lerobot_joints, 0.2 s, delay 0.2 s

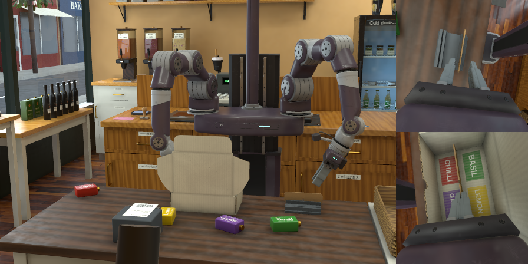R joints 15 51 25 99 70 36 7, 396 -147 42, 1 57 -82, 100 -1 1, 2. L joints 33 29 43 92 37 40 22, 342 270 96, -3 -49 -87, -100 2 3, 34. Torso joints 785. Base. Camera 2068 216 593, -96 -20 -19, -21 98 -1
{"right_j1.pos": 14.7, "right_j2.pos": 51.0, "right_j3.pos": 25.2, "right_j4.pos": 99.1, "right_j5.pos": 70.2, "right_j6.pos": 36.4, "right_j7.pos": 6.7, "right_grip.pos": 2, "left_j1.pos": 33.5, "left_j2.pos": 29.1, "left_j3.pos": 43.0, "left_j4.pos": 92.4, "left_j5.pos": 37.0, "left_j6.pos": 40.5, "left_j7.pos": 22.3, "left_grip.pos": 36, "t1.pos": 785.3, "forward.pos": 0.0, "left.pos": 0.0, "turn_left.pos": 0.0}

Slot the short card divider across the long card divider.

{"right_j1.pos": 14.5, "right_j2.pos": 50.9, "right_j3.pos": 25.3, "right_j4.pos": 99.1, "right_j5.pos": 70.5, "right_j6.pos": 36.1, "right_j7.pos": 6.6, "right_grip.pos": 0, "left_j1.pos": 35.7, "left_j2.pos": 31.7, "left_j3.pos": 43.7, "left_j4.pos": 89.4, "left_j5.pos": 40.9, "left_j6.pos": 45.1, "left_j7.pos": 16.5, "left_grip.pos": 36, "t1.pos": 785.2, "forward.pos": 0.0, "left.pos": 0.1, "turn_left.pos": 0.0}
